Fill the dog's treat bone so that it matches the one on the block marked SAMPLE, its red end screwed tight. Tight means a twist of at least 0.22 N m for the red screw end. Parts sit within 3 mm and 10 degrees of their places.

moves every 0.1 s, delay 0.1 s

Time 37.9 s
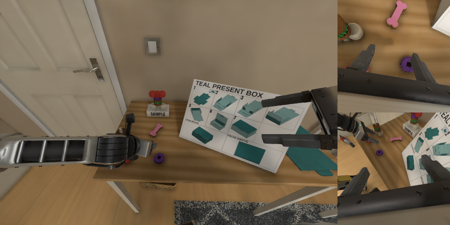C540 R555548302431556546547486587110e612577242 L476601322517578560596501472075e395548277

L528507488499519500500e506499506
L523505489499516500500e506499505
L516503493499510499500e504500503
L507502497500505499500e502500501
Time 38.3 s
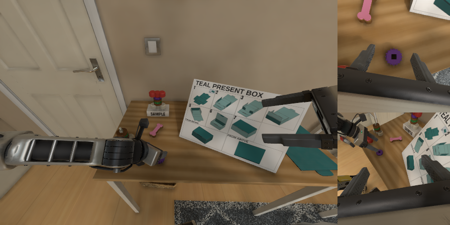C540 R555548302431556546547486587110e612577242 L486604317531579553586501449075e398548280

hold
L500500500500500500500
hold
hold
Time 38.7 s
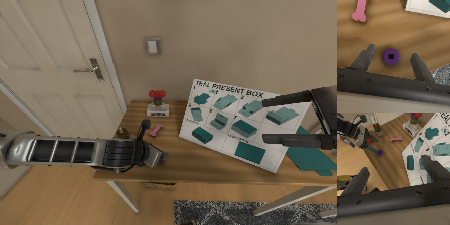C540 R555548302431556546547486587110e612577242 L488604316533579552585500447075e399548280

hold
L500522501500499500500
L501541502
L501539501500499500500e507523497
